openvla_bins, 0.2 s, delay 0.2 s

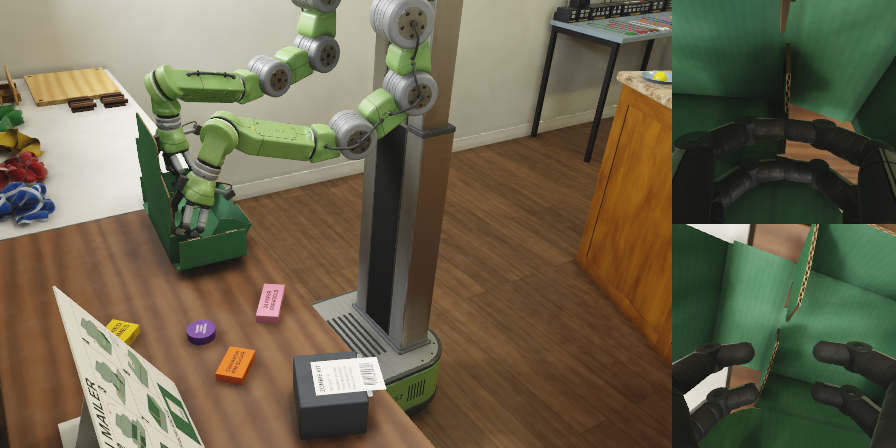R -412 -109 1578, -3 87 49, 72 36 -59, 42, tips 19 -29 130, 18 29 130, -18 29 130, -18 -29 130. L -355 23 1393, -43 87 23, 50 45 -74, 0, tips 18 5 129, 18 -5 129, -18 -4 130, -18 5 130. Base. Camera 800, 3 -87 -50

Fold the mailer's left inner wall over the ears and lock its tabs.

125 134 135 127 145 138 84 128 128 128 128 128 128 128 128 128 128 128 128 128 128 128 128 128 128 0 128 128 128 128 128 128 128 128 128 128 128 128 128 128 128
